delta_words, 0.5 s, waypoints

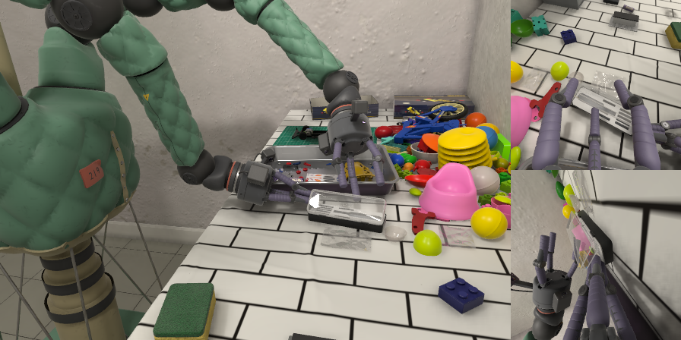R 88 368 697, 94 29 -16, -32 92 -21, 2. L 169 321 648, -2 57 -82, -87 -41 -27, 62. Camera 399, -3 39 92, 100 7 0

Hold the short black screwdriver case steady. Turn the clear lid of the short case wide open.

R left 5 down 17 away 1 tipleft 3 close 2 L left 9 up 17 near 29 tipaway 0
